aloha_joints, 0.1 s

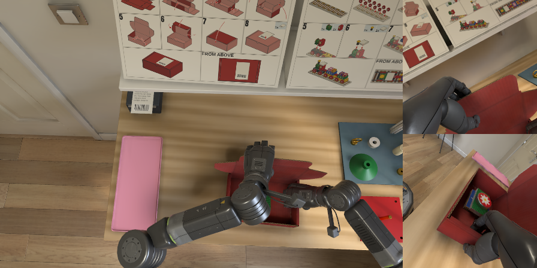R joints 79 26 -74 70 97 -70 -52, 561 -76 26, 0 -9 -100, 1 100 -9, 4, tips 14 37 123, 20 55 124, 4 57 124, -13 57 122, -27 58 109. L joints 88 26 -62 95 43 -80 65, 632 58 253, 24 -23 -94, -97 -5 -24, 32, tips 15 -23 125, 21 -70 126, 4 -71 125, -13 -71 122, -27 -74 109. Torso joints 208. Base. Camera 369 202 1163, 33 6 -94, 16 -99 -1
[1.540, 0.462, -1.073, 1.654, 0.746, -1.396, 1.136, 0.33, 0.015, -0.023, 0.125, 0.021, -0.070, 0.126, 0.004, -0.071, 0.125, -0.013, -0.071, 0.122, -0.027, -0.074, 0.109, 1.375, 0.457, -1.299, 1.229, 1.685, -1.219, -0.910, 0.04, 0.014, 0.037, 0.123, 0.020, 0.055, 0.124, 0.004, 0.057, 0.124, -0.013, 0.057, 0.122, -0.027, 0.058, 0.109, 0.208, 0.000, 0.000, 0.000]

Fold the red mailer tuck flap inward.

[1.540, 0.460, -1.075, 1.647, 0.741, -1.397, 1.140, 0.24, 0.015, -0.029, 0.125, 0.021, -0.064, 0.126, 0.004, -0.066, 0.125, -0.013, -0.066, 0.122, -0.027, -0.070, 0.109, 1.368, 0.456, -1.304, 1.226, 1.682, -1.216, -0.911, 0.00, 0.018, 0.063, 0.111, 0.020, 0.043, 0.119, 0.004, 0.052, 0.122, -0.012, 0.054, 0.120, -0.027, 0.057, 0.109, 0.208, 0.000, 0.000, 0.000]
